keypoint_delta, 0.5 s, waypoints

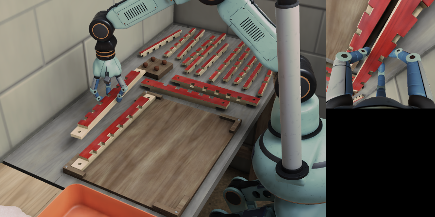R -180 800 1204, 0 100 -1, -92 0 39, 42, tips 0 -34 147, 21 16 145, -21 15 145. Base. Camera 889, 0 58 82, 100 0 0

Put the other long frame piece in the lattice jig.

R598497422491499503520501494t500511497i494491497m505493497 B500500500
